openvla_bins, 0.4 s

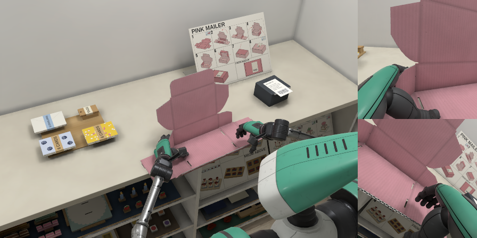R 263 94 1480, -11 64 76, -48 -70 52, 65, tips 15 7 124, 21 88 126, 4 86 126, -12 88 122, -28 88 109. L -5 115 1492, 50 10 86, 51 77 -39, 72, tips 33 -5 124, 20 -92 125, 4 -91 125, -12 -87 121, -26 -87 110. Base. Camera 1890, 2 -75 -66

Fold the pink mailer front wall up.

95 137 107 120 131 123 138 128 132 128 128 126 128 128 124 128 128 124 128 128 123 128 128 128 128 128 128 128 202 128 128 128 128 128 128 128 128 128 128 128 128 128 128 128 128 128 128
